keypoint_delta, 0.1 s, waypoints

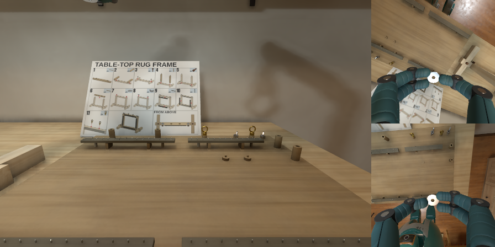R 152 -118 270, 0 100 2, 100 0 -2, 14, tips 0 -17 130, 12 13 131, -12 13 131. L -149 -119 296, 0 100 1, -91 1 -42, 15, tips 0 18 130, 12 -13 131, -12 -14 131. Base. Head 0 15. Camera 199, 0 27 96, 100 0 0

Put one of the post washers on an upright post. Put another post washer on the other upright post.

R500478501514500496486500496t500504498i500498499m500498499 L500478501513500502486500490t500497499i500502499m500504498 B500500500 E496502
